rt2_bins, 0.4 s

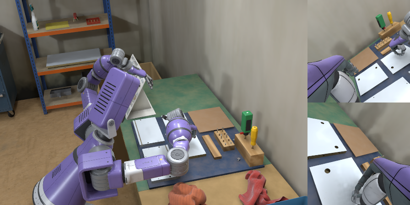R 545 139 902, -5 -3 -100, 86 51 -5, 2, tips 16 35 124, 17 59 125, 7 45 62, -10 43 56. L 352 369 1134, 0 0 -100, -100 0 0, 96, tips 15 12 123, 21 -106 124, 4 -106 125, -13 -107 122. Base. Camera 125 -1322 1999, 15 86 -49, 98 -21 -6

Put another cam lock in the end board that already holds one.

0 108 185 126 128 128 128 255 128 128 128 128 128 128 128 128 128 128 128 128 128 128 128 128 128 128 0 128 128 128 128 128 128 128 128 128 128 128 128 128 128 128
